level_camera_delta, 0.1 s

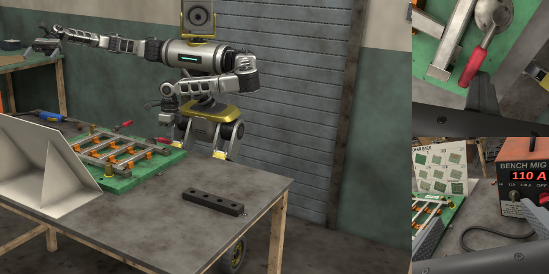R -714 421 1989, -14 35 -93, -99 -1 14, 110. L -126 665 1657, 0 100 0, 31 -1 95, 0. Base. Camera 726, 1 36 93, 100 -2 0

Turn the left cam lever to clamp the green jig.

R468500525499517500500 L500500499500500500500 B500500500
